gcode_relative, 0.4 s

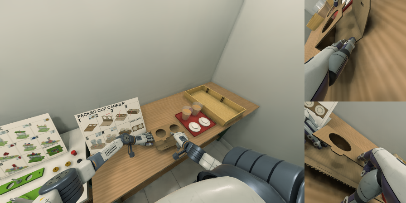R 369 -350 922, 31 -5 -95, 94 -16 31, 73, tips 15 -12 123, 15 108 123, 6 44 74, -10 40 66, -21 39 59. L 482 -160 832, 2 -14 -99, 1 99 -14, 31, tips 55 -104 75, 27 -143 97, 4 -155 99, -17 -145 98, -40 -123 85. Base. Camera 119 -39 1605, 67 -36 -65, -47 -88 0

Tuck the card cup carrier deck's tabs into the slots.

T1 G91 G1 X5.4 Y15.2 Z-1.4 A0.0 B-0.5 C-16.0 S72.0
T1 M100 (index) 0.3 -1.1 0.3
T2 G91 G1 X0.0 Y0.0 Z0.0 A0.0 B0.0 C0.0 S15.5
